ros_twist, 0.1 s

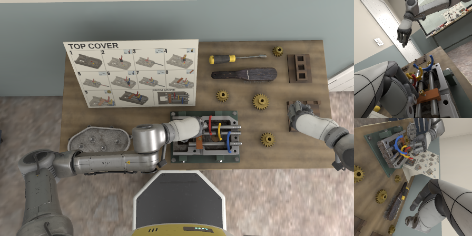R 458 -393 195, 72 -17 -68, 21 98 -2, 6, tips 16 35 134, 17 67 136, 7 47 80, -11 44 71. L 395 -75 90, 8 -33 -94, -30 89 -33, 0, tips 22 -48 87, 19 -50 134, 6 -47 80, -11 -43 72. Base. Camera 273 -6 1051, 18 1 -98, -1 -100 -1

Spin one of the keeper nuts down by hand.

right_twist: {linear: {x: 0.000, y: 0.000, z: 0.000}, angular: {x: 0.00, y: 0.00, z: 0.00}}
right_gripper: {position: 0.007}
right_thumb: {thumb_x: 0.000, thumb_y: 0.000, thumb_z: 0.000}
right_index: {index_x: 0.000, index_y: 0.000, index_z: 0.000}
right_middle: {middle_x: 0.000, middle_y: 0.000, middle_z: 0.000}
right_ring: {ring_x: 0.000, ring_y: 0.000, ring_z: 0.000}
left_twist: {linear: {x: 0.022, y: 0.020, z: 0.001}, angular: {x: 0.00, y: 0.00, z: 0.00}}
left_gripper: {position: 0.000}
left_thumb: {thumb_x: 0.000, thumb_y: 0.000, thumb_z: 0.000}
left_index: {index_x: 0.003, index_y: -0.013, index_z: -0.003}
left_middle: {middle_x: 0.000, middle_y: 0.000, middle_z: 0.000}
left_ring: {ring_x: 0.000, ring_y: 0.000, ring_z: 0.000}
cmd_vel: {linear: {x: 0.000, y: 0.000}, angular: {z: 0.00}}
